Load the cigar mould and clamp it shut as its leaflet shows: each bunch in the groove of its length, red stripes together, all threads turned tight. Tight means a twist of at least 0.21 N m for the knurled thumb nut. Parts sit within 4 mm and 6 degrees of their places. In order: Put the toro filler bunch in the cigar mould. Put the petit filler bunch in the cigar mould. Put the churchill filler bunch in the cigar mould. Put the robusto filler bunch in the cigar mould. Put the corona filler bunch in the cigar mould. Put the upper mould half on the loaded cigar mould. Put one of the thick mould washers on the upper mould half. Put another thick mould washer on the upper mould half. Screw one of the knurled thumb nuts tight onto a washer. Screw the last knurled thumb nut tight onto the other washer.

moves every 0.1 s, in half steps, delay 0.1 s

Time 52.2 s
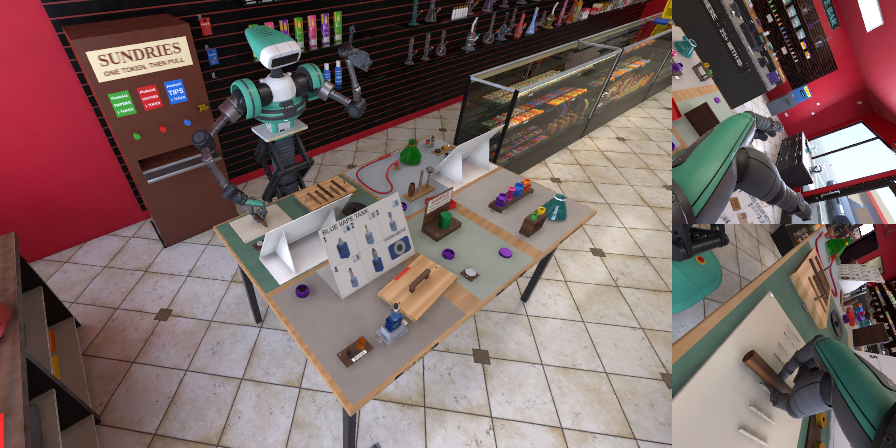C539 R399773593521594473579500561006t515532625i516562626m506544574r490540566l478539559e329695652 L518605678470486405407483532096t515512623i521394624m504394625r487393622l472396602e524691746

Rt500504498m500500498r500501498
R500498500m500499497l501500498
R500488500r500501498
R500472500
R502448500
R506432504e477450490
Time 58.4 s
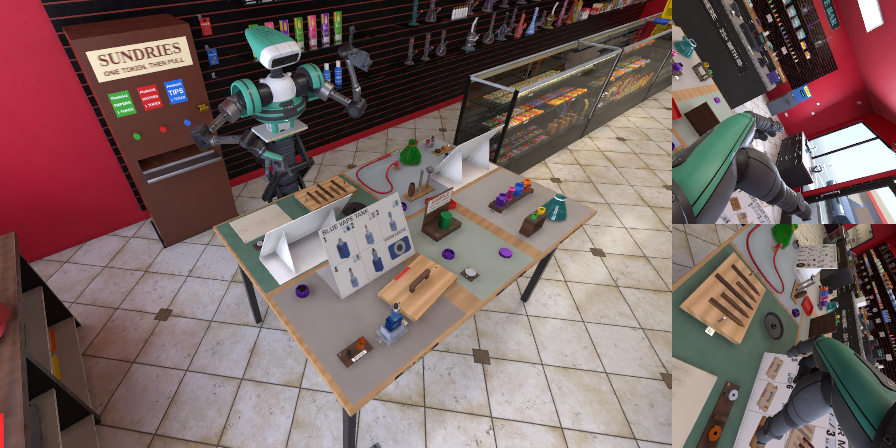C539 R428709594514594468590501543071t515488623i516605624m506543574r490540566l479539560e333682641 L519605678470486405407483532096t515512623i521394624m504394625r487393622l472396602e524691746

R437416423504512504500
R439418427504510504500
R447426434502510504500
R456440445502508504500
R469458460502506502500
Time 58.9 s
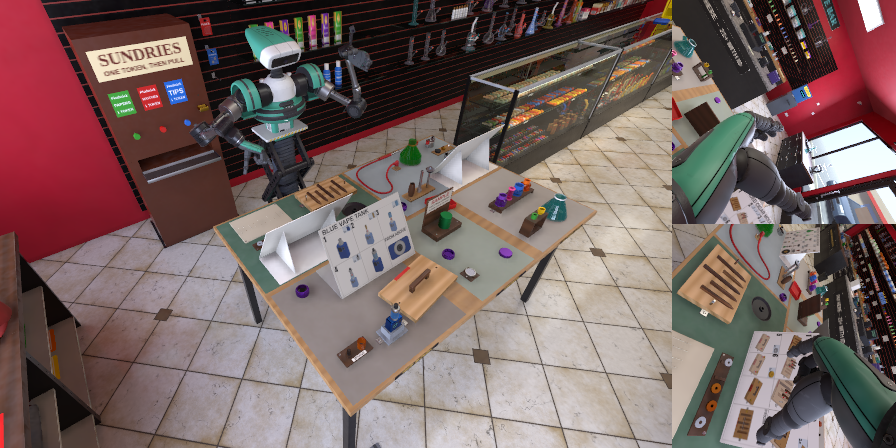C539 R412688575509595469594502535071t515488623i516605624m506543574r490540566l479539560e338677636 L518605678471486405407483532096t515512623i521394624m504394625r487393622l472396602e524691746

R482474477500504502500
R493488489
hold
hold
hold
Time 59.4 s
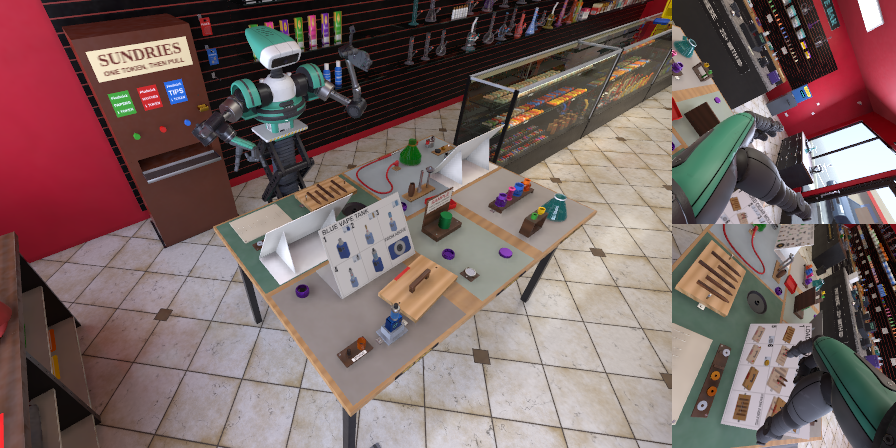C539 R407682569507595470595503532071t515488623i516605624m506543574r490540566l479539560e342675633 L518605678470486405407483532096t515512623i521394624m504394625r487393622l472396602e524691746

hold
Ri501501500m499500505
Ri504501500m499504523
Ri507500501m499527544
Ri507500501m500551545
Rm500558527
Rm502534508
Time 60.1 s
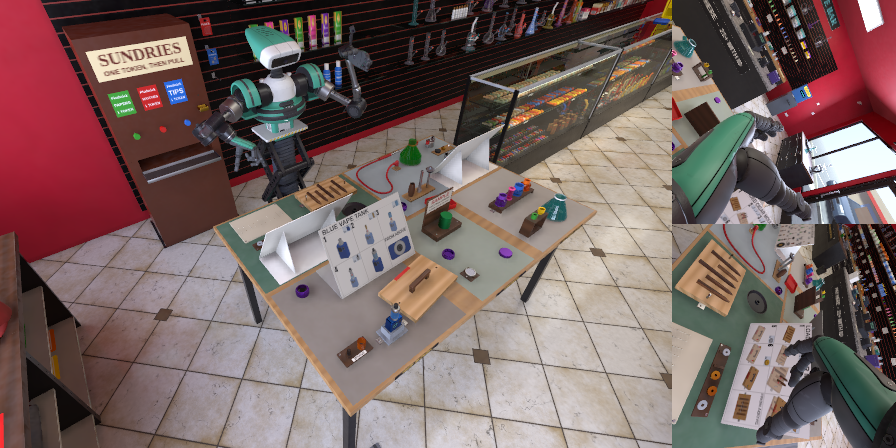C539 R407682569507595470595503532077t515488623i521606624m504555609r490540566l479539560e342675633 L519605678470486405407483532096t515512623i521394624m504394625r487393622l472396602e524691746

Rm501519500
hold
hold
B500497500
B500493500
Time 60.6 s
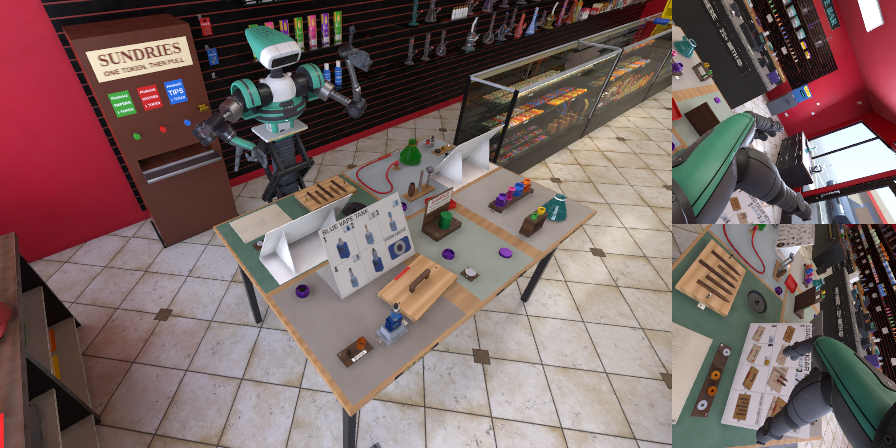C539 R407682569507595470595503532096t515488623i524604625m506606626r490540566l479539560e342675633 L519605678470486405407483532096t515512623i521394624m504394625r487393622l472396602e524691746

B499487500
B499483500
B499477500
B499473500
B498468500
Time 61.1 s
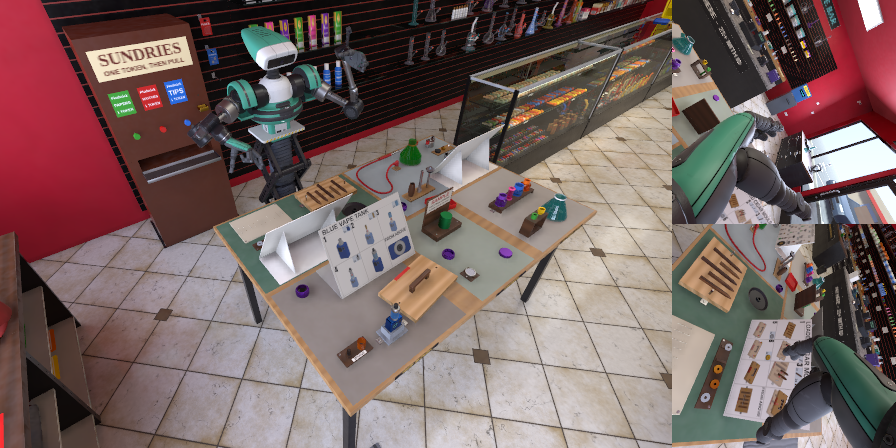C539 R401682566507595470595503532096t515488623i524604625m506607626r490540566l479539560e336675629 L513605674470486406407483532096t515512623i521394624m504394625r487393622l472396602e518691742

B498464499
B498460499
B498456500
B498452500
B498449499
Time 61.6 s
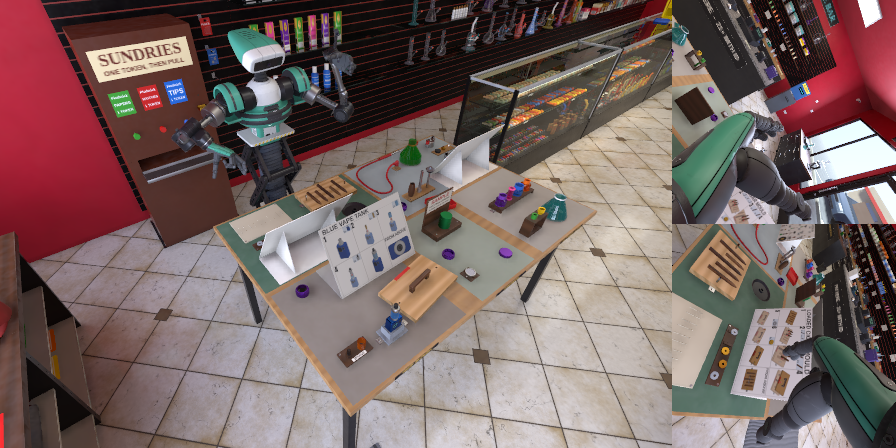C539 R386682554507595470595503532096t515488623i524604625m506607626r490540566l479539560e321675618 L498605663470486406407483532096t515512623i521394624m504394625r487393622l472396602e503691730

B498447499
B497444500
B497442500
B497440499
B497439499
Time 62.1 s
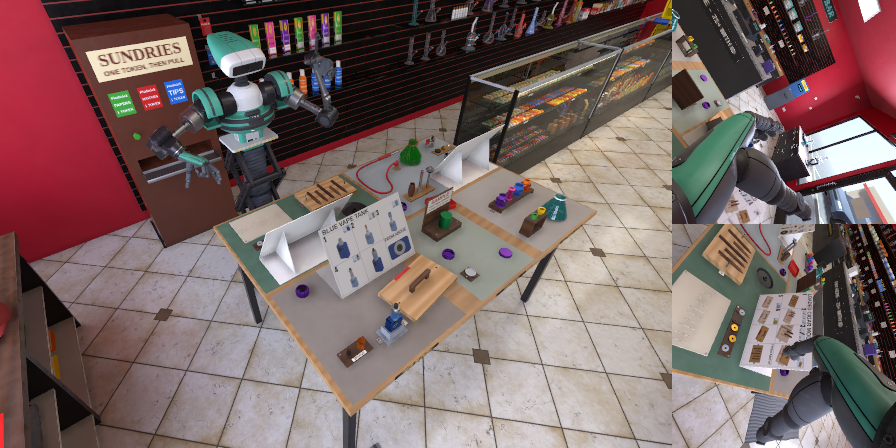C539 R363682538507595470595503532096t515488623i524604625m506607626r490540566l479539560e298675602 L475605646470486406407483532096t515512623i521394624m504394625r487393622l472396602e480691714

B497438500
B497439500
B497439499
B497439499
B498440499
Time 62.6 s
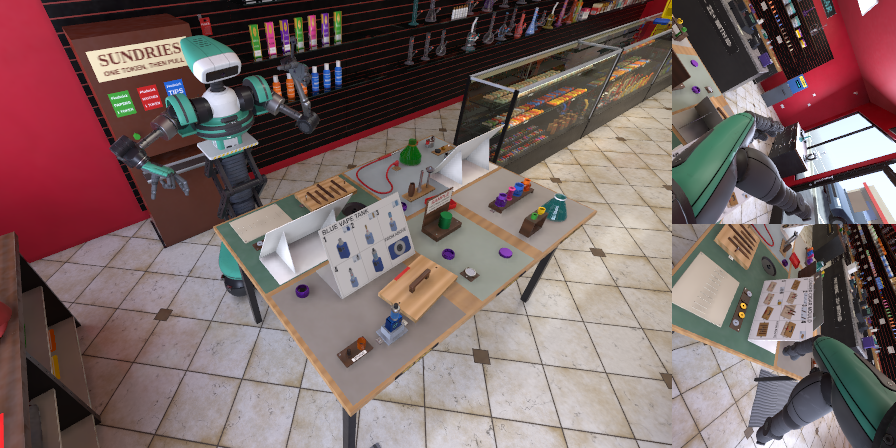C539 R337682519507595470595503532096t515488623i524604625m506607626r490540566l479539560e273675583 L449605627470486406407483532096t515512623i521394624m504394625r487393622l472396602e455691695

B498441500
B497443500
B497446500
B498449499
B498451499
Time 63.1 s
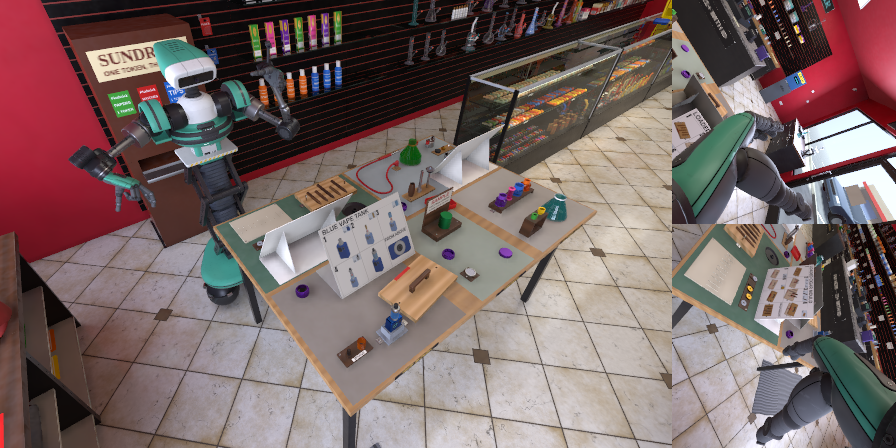C539 R313682502507595470595503531096t515488623i524604625m506607626r490540566l479539560e249675566 L425605609470486406407483532096t515512623i521394624m504394625r487393622l472396602e431691677

B498455500
B498459500
B498463499
B498466499
B499471500
